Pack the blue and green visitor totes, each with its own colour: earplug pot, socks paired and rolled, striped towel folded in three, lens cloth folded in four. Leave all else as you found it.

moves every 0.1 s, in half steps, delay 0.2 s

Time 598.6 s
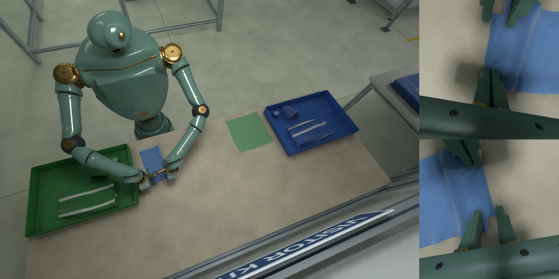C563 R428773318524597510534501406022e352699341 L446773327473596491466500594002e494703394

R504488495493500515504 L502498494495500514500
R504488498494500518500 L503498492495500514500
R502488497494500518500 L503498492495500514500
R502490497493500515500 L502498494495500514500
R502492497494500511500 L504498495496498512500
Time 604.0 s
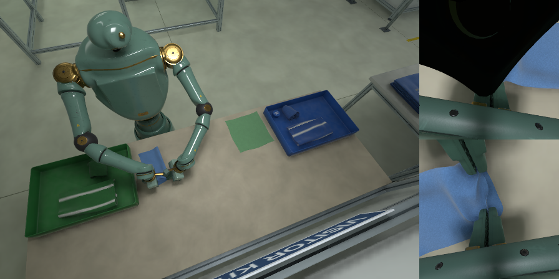C563 R432773318503600502534501406002e366697343 L447772324446582481466500594002e499710402

R499506502500500500497
hold
hold
hold
hold
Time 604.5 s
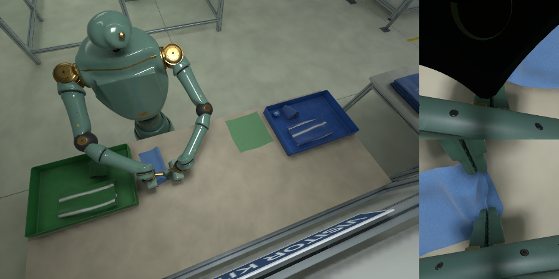C563 R432773318503600502534501406002e366697343 L447772324446582481466500594002e499710402

hold
R497500500500500497504 L499496502500498497500
R496492502499500494500 L499490502
R498482503499502492500 L499484502498498493500e511482496
R498474503499502489500 L499480502499500492500
R498472503497500488500 L499478502499498489500
R495472506497500488500e461484485 L499480504499498489500
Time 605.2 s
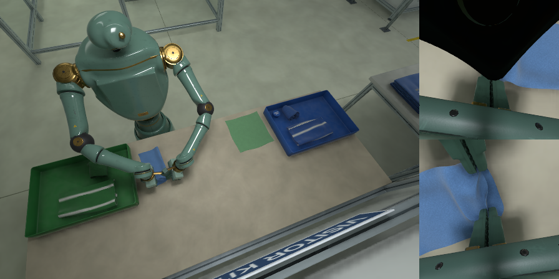C563 R431771318507600501534499406002e363696342 L446770324449584479465502594002e500708402

R494472511497500488500 L497476508496498489500
R493472515496500489500 L495476514495498491500
R493474520495500491500 L494474518495498491500
R494472521495500491500 L491474521495498491500
R493474522493500490500 L491474521495498491500
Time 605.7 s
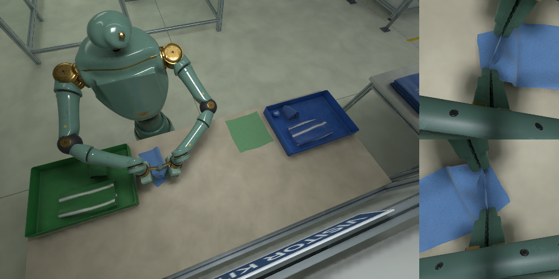C563 R430764321518598497533491406002e353693339 L446764326458587475464509593001e504703402

R491474521493500490500 L493474520495498491500
R492478517495500494500 L495478516496498492500
R495482514496500495500 L497482513498498493500
L497490508498500496500
L498496503
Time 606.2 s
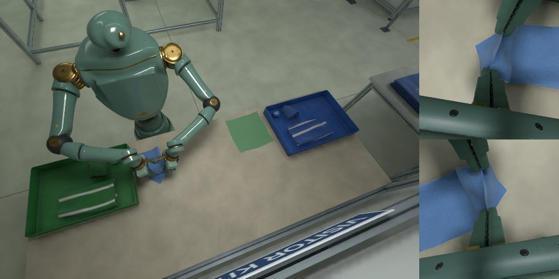C563 R428758326526596492532484407002e344690337 L444758331465589471463516592001e508700404

R499500502
hold
hold
R498496506498500499500 L497498508
R494494511 L495496514498498499500
R490492520497500498500 L489492521497498498500
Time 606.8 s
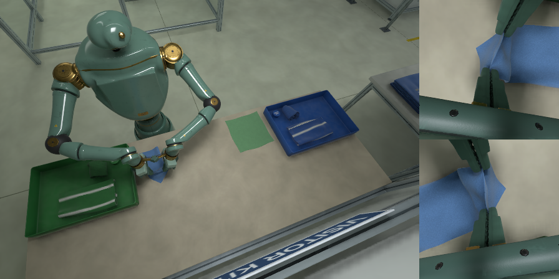C563 R428757327527596492532483407002e343690337 L444757331466589470463517592001e508699404

R486492525497500498500 L486490527497498498500
R485490529497500498500 L485490529497498498500
R485490529497498498500 L485490529497498498500
R486490527497498498500 L485490529497498498500
R485490526495500496500 L485492529495498496500
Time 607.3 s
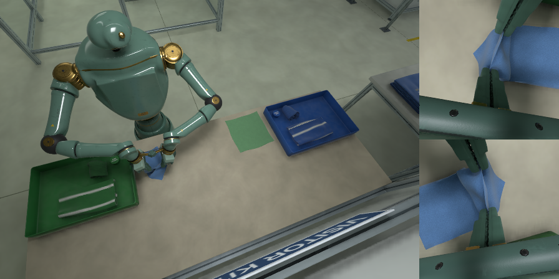C563 R425755332529595489532480407002e339689337 L441755337468589467462520590001e510699406

R486492527496500499500 L484494531495498496500
R485496529496500499500 L484496531497498498500
R486502527496498499500 L485502529497498498500
R486508527497498498500 L485508529497498498500
R486512527497500498500 L485512529497498498500
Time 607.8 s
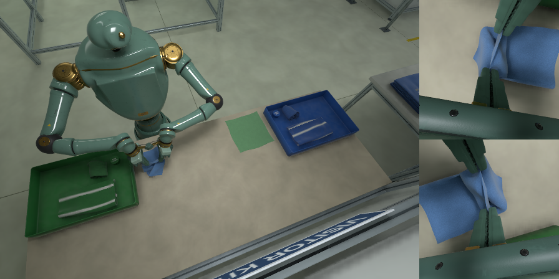C563 R421753339531594486532476408002e334689338 L437753345471588463461524589001e512699408

R485512529496500499500 L485512529497498498500
R486512527496500499500 L485512529497498498500
R486512527496500499500 L485512529497498498500
R486512527496500499500 L485512529497498498500
R486512527497498498500 L485512529495498496500
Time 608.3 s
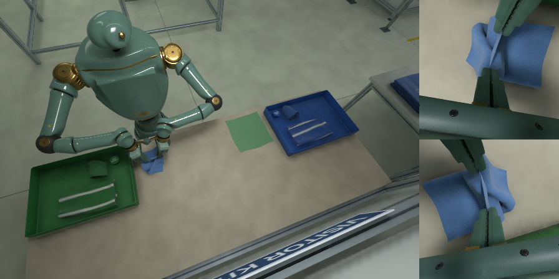C563 R418756346532593483532472409002e331692339 L433756352473588460460527587001e511703410

R486514525497498498500 L486514527
R487516523496500499500 L488516526497498498500
R489516521 L490518523
R491518521498500499500 L491518521498500496500
R493518520497500498500 L491520521498500496500
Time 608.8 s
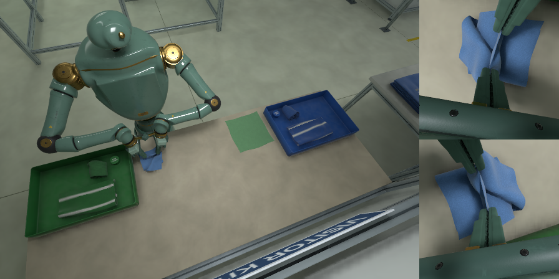C563 R414760353534592480532469411002e329696341 L430760359476587457459531586001e510708412

R490520520 L490520520
R490520520 L491520521498498499500
R491518518497500500500 L493518520
R493518515 L492518517498500499500
R495518514 L495518514
